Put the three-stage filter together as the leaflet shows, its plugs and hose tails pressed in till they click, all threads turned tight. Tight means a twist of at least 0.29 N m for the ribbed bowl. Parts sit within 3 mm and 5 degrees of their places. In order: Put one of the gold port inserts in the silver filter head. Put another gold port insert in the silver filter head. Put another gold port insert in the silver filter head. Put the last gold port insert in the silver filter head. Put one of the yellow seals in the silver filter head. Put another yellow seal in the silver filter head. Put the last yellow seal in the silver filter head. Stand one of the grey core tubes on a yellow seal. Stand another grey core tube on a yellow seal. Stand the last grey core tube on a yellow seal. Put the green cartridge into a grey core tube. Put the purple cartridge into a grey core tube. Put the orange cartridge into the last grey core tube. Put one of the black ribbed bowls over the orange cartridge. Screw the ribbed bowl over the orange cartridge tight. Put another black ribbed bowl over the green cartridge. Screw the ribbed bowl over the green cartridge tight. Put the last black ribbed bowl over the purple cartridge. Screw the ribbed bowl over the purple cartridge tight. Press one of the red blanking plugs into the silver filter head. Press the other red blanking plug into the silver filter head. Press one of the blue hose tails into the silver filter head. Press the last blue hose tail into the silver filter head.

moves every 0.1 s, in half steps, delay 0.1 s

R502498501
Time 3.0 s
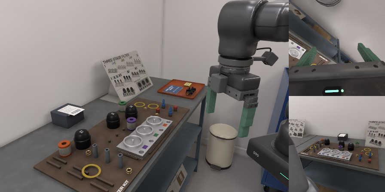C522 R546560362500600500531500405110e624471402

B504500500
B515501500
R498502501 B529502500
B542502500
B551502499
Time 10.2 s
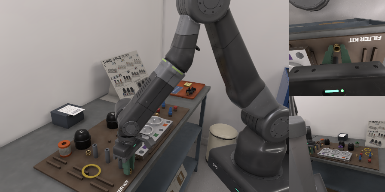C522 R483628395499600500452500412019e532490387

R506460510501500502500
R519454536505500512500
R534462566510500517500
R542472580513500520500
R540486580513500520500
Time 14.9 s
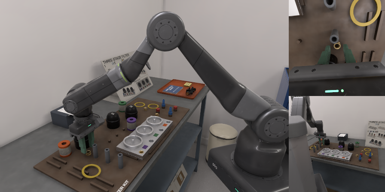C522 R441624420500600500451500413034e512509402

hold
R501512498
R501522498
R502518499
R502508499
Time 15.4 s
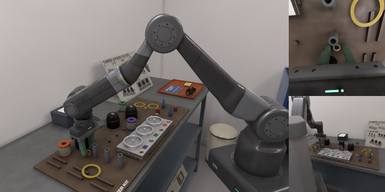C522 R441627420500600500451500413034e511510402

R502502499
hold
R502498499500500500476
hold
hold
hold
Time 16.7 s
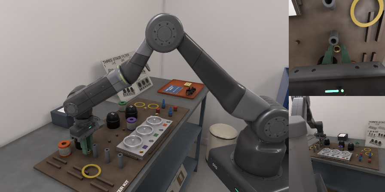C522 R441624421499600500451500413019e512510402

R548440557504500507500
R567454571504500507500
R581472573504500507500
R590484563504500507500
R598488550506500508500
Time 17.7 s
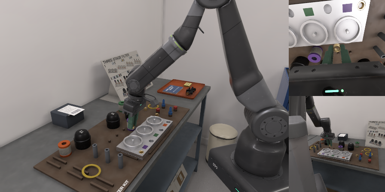C522 R487611442485599508452500412019e544482410

R593526466504500507500
R563538474505500505500
R534542483503500505500
R513528491
hold
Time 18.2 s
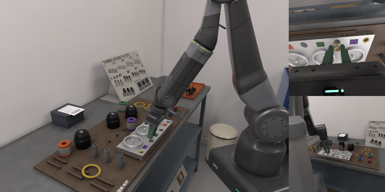C522 R504620436479597511452500412019e550479407

R502500499
hold
hold
R500504500
R500510500
R502510499
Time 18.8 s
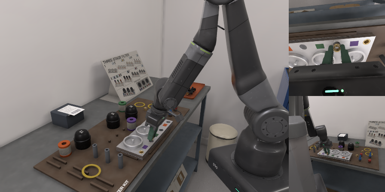C522 R504621436479597511452500412019e548480408

R502508499
R505506497
R504504499501500498500
R502504501494500490500
R502506501489500480500
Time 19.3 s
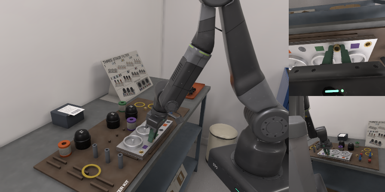C522 R505623436480597511452500412019e546481408

R502506501485500473500
R500504500485500473500
R500500500490500483500
hold
R502498499
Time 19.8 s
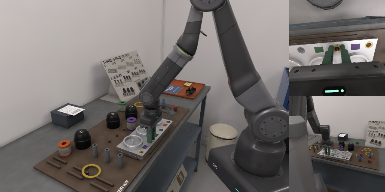C522 R504624436500600499452500412019e541484411

hold
R502500499500500500512
hold
hold
hold
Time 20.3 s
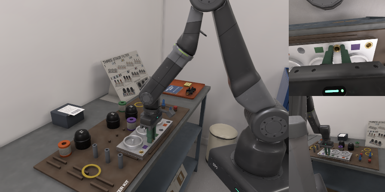C522 R504624436500600499452499412019e541484411

hold
hold
R500494500
R501470504502498501500
R502446515502494501500
R499438549500492500503
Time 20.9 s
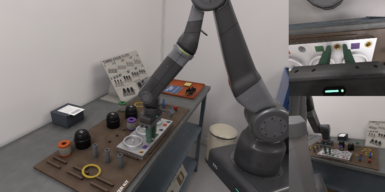C522 R504622436500600500452500412031e544483411

R494446588500488500500
R493468612500488500500
R493492621500488500500
R493506623500486500500
R493512623502486499500
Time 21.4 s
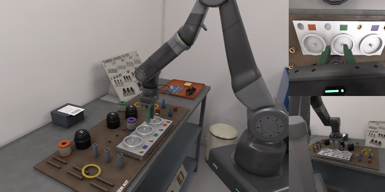C522 R503611460500600499462499408034e549482421

R493514623502488499500
R493514621502488501500
R493512621502486501500
R491512622502486501500
R491520620502488501500
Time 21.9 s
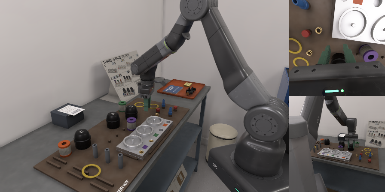C522 R500614495500600500474500403034e543493441

R493526612500488500500
R496536582500490500500
R497544547502492501500
R500528516
R501508502
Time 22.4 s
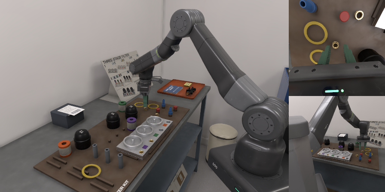C522 R498623520500600499484499401034e538508458

hold
hold
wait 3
R501498496
hold
R501498498
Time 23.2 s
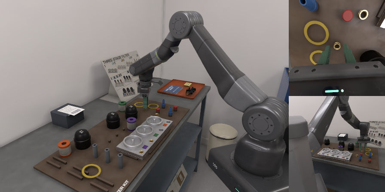C522 R498624521500600500485500401034e537508459

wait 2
R501510498
R501520498
R501518498
R502510499
hold
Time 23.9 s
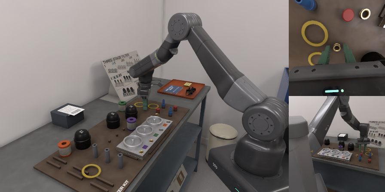C522 R498627521500600500485500401034e536510459

hold
R501498498500500500476
hold
hold
hold
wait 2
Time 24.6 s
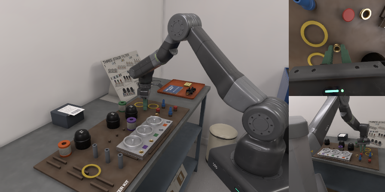C522 R498628521500600500485500401019e536510460

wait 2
R503472497501502502500
R507444490501506504500
R525434461502512507500
R544442433503516511500
R556460412503518513500
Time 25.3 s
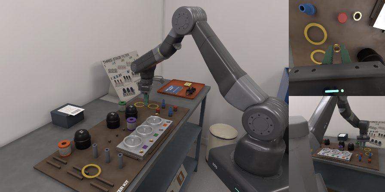C522 R500619517497600501480500402019e541502455

R562480405503518511500
R562492403503518511500
R563498401503518511500
R563504401503518511500
R561512409503518511500
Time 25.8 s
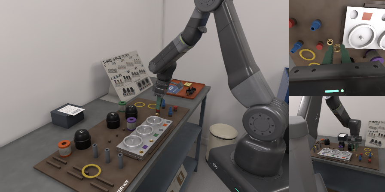C522 R517613492485599506463500407019e556484437

R544526433504516509500
R525536461502510507500
R511526482501506502500
hold
R501498498
